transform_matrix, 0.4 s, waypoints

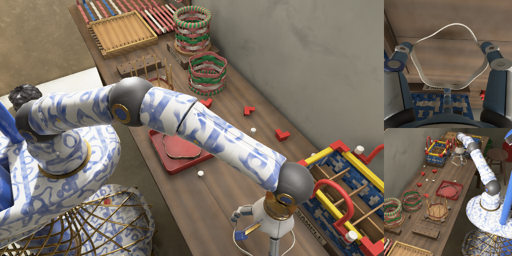R 448 -482 78, -1 -1 -100, 47 88 -1, 138, tips 0 -80 146, 67 36 147, -66 36 148. Base. Camera 195 -593 757, 29 56 -77, 88 -48 -1
matrix: -0.882 0.471 -0.007 0.448 0.471 0.882 -0.007 -0.482 0.003 -0.010 -1.000 0.078; gripper: 0.138; thumb: 0.000 -0.080 0.146; index: 0.067 0.036 0.147; middle: -0.066 0.036 0.148
base: 0.000 0.000 0.000

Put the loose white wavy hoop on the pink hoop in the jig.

matrix: -0.878 0.479 -0.006 0.446 0.479 0.878 -0.008 -0.441 0.001 -0.010 -1.000 0.163; gripper: 0.123; thumb: 0.000 -0.064 0.150; index: 0.037 0.022 0.151; middle: -0.036 0.022 0.151
